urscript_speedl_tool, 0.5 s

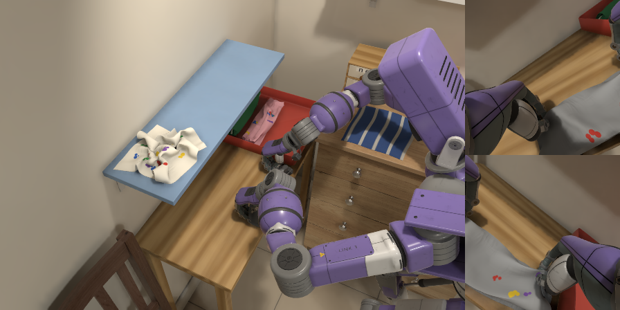R 93 1138 983, 3 100 -2, -92 4 40, 0, tips 17 47 121, 21 60 126, 4 54 124, -13 52 122. L 11 1139 807, 4 100 -2, 91 -4 -40, 0, tips 17 -45 121, 22 -60 126, 4 -58 125, -12 -53 122. Base. Camera 1168, -3 73 68, 100 4 0

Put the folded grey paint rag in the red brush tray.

speedl(in_tool([-0.001, -0.001, -0.024, -0.04, 0.00, 0.00]), a=5) # right
rq_move(255) # right
set_thumb([0.000, 0.004, 0.000]) # right
set_index([-0.001, -0.004, -0.001]) # right
set_middle([0.000, 0.000, 0.000]) # right
set_ring([0.000, -0.003, 0.000]) # right
speedl(in_tool([0.000, 0.000, -0.024, 0.04, 0.00, 0.02]), a=5) # left
rq_move(255) # left
set_thumb([0.000, 0.000, 0.000]) # left
set_index([0.000, 0.000, 0.000]) # left
set_middle([0.000, 0.000, 0.000]) # left
set_ring([0.000, 0.000, 0.000]) # left
set_base([0.000, 0.000, 0.000])
